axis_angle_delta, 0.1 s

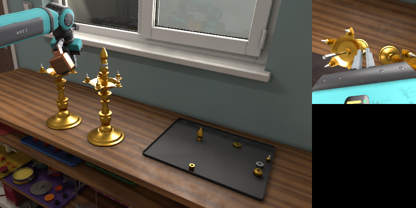R 536 -100 287, 40 3 -91, 9 -100 0, 12. Base. Camera -474 -572 622, 90 9 -42, 13 -99 6

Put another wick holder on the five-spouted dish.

position: 0.0 0.0 -0.6; gripper: 0.0
base: 0.0 0.0 0.0
